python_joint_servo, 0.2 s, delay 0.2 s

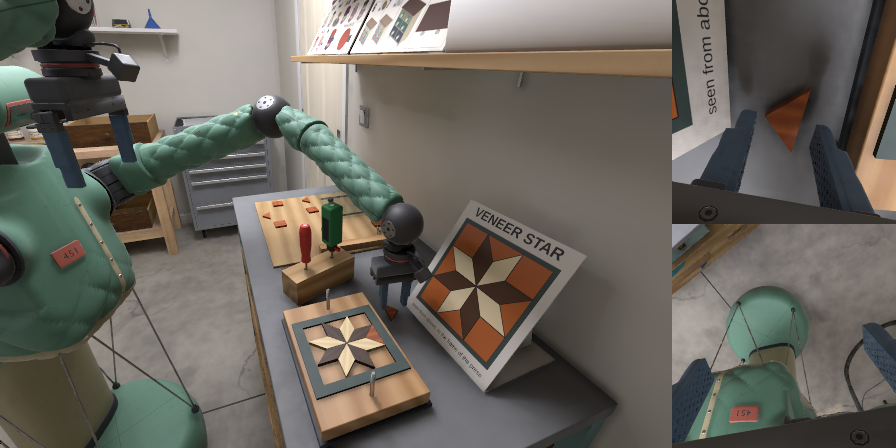R joints 137 55 -86 126 -43 105 -101, 429 -206 410, 0 0 -100, 0 -100 0, 110. L joints 113 8 -126 73 124 -69 -25, 909 -59 37, 0 0 -100, -97 -24 0, 41. Torso joints 524. Camera 783 -667 553, -2 89 -45, 100 2 0
right.servo_j([2.383, 0.955, -1.505, 2.204, -0.744, 1.841, -1.758])
right.gripper.move(0.110)
left.servo_j([1.981, 0.145, -2.195, 1.268, 2.157, -1.208, -0.440])
left.gripper.move(0.041)
torso.move(0.524)

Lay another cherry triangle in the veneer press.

right.servo_j([2.384, 0.955, -1.504, 2.205, -0.743, 1.841, -1.758])
left.servo_j([1.938, 0.162, -2.152, 1.271, 2.094, -1.220, -0.419])
